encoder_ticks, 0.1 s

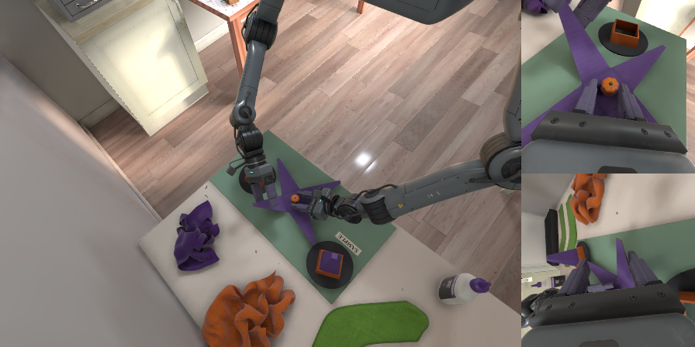R joints 16 20 -44 73 -29 -9 -104, 497 -9 91, 41 69 -60, 18 -71 -68, 70. L joints 22 31 -73 68 -16 14 -158, 403 46 26, 26 -79 -56, -95 -31 0, 39. Torso joints 674. Base. Camera 677 277 892, -26 -41 -87, -71 70 -11
2228,2279,1552,2879,1715,1940,861,70,2304,2401,1220,2825,1863,2211,253,39,674,0,0,2048

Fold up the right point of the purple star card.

2227,2315,1485,2938,1763,1922,697,30,2302,2397,1216,2816,1862,2203,251,39,674,0,0,2048
